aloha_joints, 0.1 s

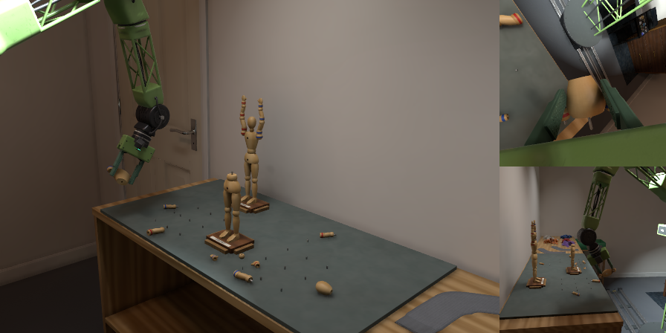R joints -17 62 104 12 46 110, 679 224 997, -55 0 -84, -81 24 53, 59. Torso joints 973. Base. Camera -27 -1203 1487, 64 71 -28, 74 -67 1
[-0.291, 1.082, 1.824, 0.214, 0.808, 1.914, 0.57, 0.973, 0.000, 0.000, 0.000]

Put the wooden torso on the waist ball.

[-0.302, 1.058, 1.789, 0.185, 0.987, 1.605, 0.48, 0.973, 0.000, 0.000, 0.000]
